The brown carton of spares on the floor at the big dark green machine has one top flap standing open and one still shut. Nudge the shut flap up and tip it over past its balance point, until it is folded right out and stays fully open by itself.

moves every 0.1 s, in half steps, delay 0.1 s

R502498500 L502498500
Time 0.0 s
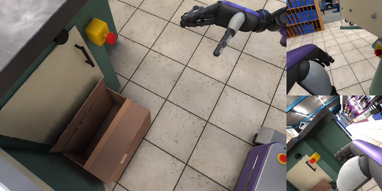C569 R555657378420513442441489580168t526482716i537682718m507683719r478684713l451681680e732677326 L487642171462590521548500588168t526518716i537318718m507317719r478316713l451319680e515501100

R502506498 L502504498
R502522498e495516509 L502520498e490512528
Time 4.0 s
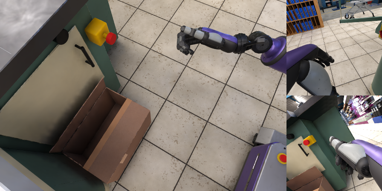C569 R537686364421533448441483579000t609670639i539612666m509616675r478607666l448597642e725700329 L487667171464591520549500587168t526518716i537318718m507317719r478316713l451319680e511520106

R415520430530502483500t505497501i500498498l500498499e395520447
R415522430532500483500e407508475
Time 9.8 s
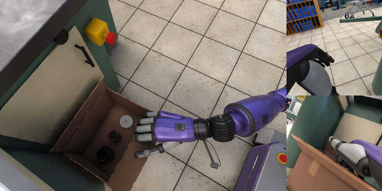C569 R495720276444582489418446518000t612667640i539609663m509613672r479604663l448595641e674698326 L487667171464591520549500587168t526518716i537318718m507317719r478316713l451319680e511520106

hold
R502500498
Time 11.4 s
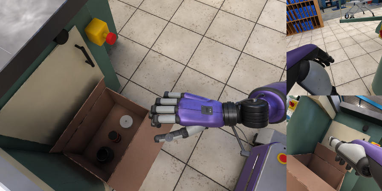C569 R517694290441581494420444521000t612667640i540641683m509647694r477637685l444620659e688696338 L487668171464591520549500587168t526518716i537318718m507317719r478316713l451319680e511520107

R576462559504504497500e555478557
R571468554504504497500e554476551
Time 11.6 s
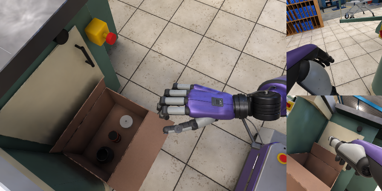C569 R525689297441581496421443521000t612667640i540641683m509647694r477637685l444620659e695695344 L487667171464591520549500587168t526518716i537318718m507317719r478316713l451319680e511520106

R557476544
R539486533
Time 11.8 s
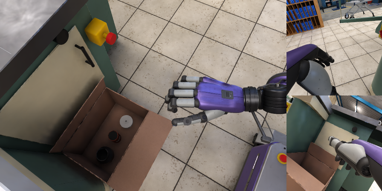C569 R533686303441581497421443522000t612667640i540641683m509647694r477637685l444620659e703692349 L487667171464591520549500587168t526518716i537318718m507317719r478316713l451319680e511520106

R519494517501502496500
R507498505
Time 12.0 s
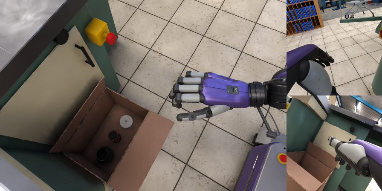C569 R536685306441581497421443522000t612667640i540641683m509647694r477637685l444620659e707690353 L487667171464591520549500587168t526518716i537318718m507317719r478316713l451319680e511520106

hold
hold
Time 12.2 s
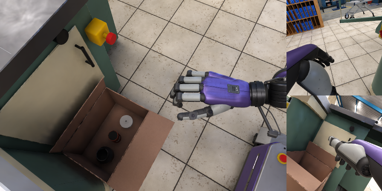C569 R536685306442581498421444522000t612667640i540641683m509647694r477637685l444620659e707690353 L487667171464591520549500587168t526518716i537318718m507317719r478316713l451319680e511520106

R500500500502500500500
hold
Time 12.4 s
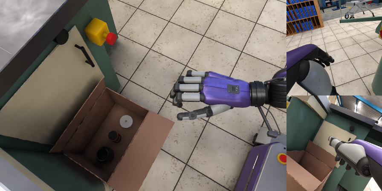C569 R536685306442581498420444522000t612667640i540641683m509647694r477637685l444620659e707690353 L487667171464591520549500587168t526518716i537318718m507317719r478316713l451319680e511520106

hold
hold
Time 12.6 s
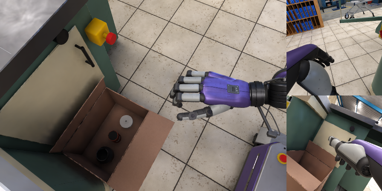C569 R536685306442581499420444522000t612667640i540641683m509647694r477637685l444620659e707690353 L487667171464591520549500587168t526518716i537318718m507317719r478316713l451319680e511520106

hold
hold
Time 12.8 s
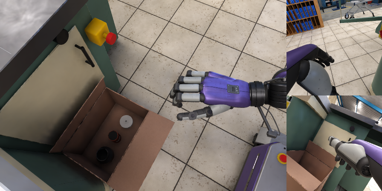C569 R536685306442581499420444522000t612667640i540641683m509647694r477637685l444620659e707690353 L487667171464591520549500587168t526518716i537318718m507317719r478316713l451319680e511520106

hold
hold
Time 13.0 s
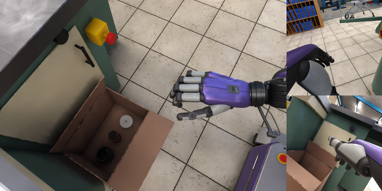C569 R536685306442581499420444522000t612667640i540641683m509647694r477637685l444620659e707690353 L487667171464591520549500587168t526518716i537318718m507317719r478316713l451319680e511520106

hold
hold
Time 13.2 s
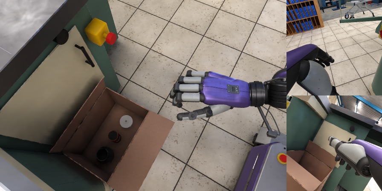C569 R536685306442581499420444522000t612667640i540641683m509647694r477637685l444620659e707690353 L487667171464591520549500587168t526518716i537318718m507317719r478316713l451319680e511520106

done
